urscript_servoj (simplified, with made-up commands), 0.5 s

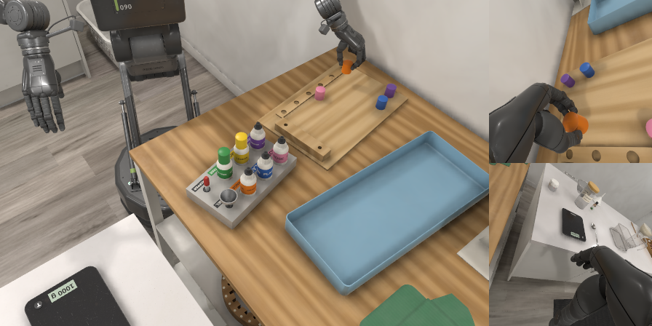R joints 120 51 -105 106 -102 71 -123, 516 -220 318, 0 0 -100, 100 0 0, 96, tips 15 -12 123, 21 106 124, 4 106 125, -13 107 122, -28 104 102. L joints 82 116 -104 106 51 -46 66, 234 674 97, 0 0 -100, -57 -82 0, 26, tips 15 -25 125, 23 -66 125, 6 -67 125, -9 -40 60, -21 -40 54. Torso joints 313. Base. Camera 1396 43 1081, -62 14 -77, 22 98 0
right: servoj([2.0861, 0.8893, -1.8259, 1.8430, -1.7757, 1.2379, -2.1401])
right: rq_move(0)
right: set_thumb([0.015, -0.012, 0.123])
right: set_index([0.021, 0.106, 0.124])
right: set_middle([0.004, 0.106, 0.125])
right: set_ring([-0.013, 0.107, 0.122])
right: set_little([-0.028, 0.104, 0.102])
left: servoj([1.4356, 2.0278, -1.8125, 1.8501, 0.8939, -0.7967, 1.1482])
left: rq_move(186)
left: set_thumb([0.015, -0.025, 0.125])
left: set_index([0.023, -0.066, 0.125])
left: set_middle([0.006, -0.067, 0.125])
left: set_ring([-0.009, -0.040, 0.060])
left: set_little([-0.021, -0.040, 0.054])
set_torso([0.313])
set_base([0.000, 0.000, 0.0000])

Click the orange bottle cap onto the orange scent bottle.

right: servoj([2.0860, 0.8880, -1.8261, 1.8430, -1.7761, 1.2380, -2.1388])
left: servoj([1.4417, 1.8482, -1.6525, 2.0197, 0.8742, -1.0711, 1.2679])
left: rq_move(225)
left: set_thumb([0.016, -0.034, 0.122])
left: set_index([0.023, -0.062, 0.124])
left: set_middle([0.006, -0.062, 0.124])
left: set_ring([-0.010, -0.042, 0.057])
left: set_little([-0.021, -0.042, 0.051])
